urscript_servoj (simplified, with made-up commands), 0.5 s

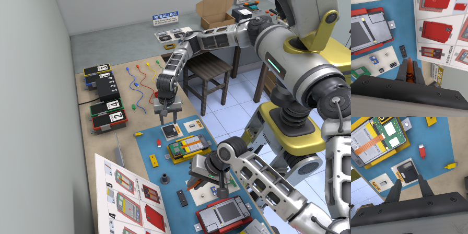R joints 65 38 -79 100 -110 88 -26, 435 -149 878, 0 0 -100, 100 -7 0, 44. L joints 47 59 -61 130 -131 78 136, 415 195 934, 44 -12 -89, 84 -29 46, 14. Torso joints 448. Base. Camera 523 553 1615, -12 -69 -71, -98 20 -3
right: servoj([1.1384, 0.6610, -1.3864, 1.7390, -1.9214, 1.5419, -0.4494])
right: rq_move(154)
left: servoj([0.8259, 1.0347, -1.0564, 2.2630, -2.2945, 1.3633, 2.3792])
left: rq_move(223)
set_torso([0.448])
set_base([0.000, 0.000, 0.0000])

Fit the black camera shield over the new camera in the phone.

right: servoj([1.1196, 0.6798, -1.4238, 1.7138, -1.9377, 1.4799, -0.7049])
left: rq_move(255)
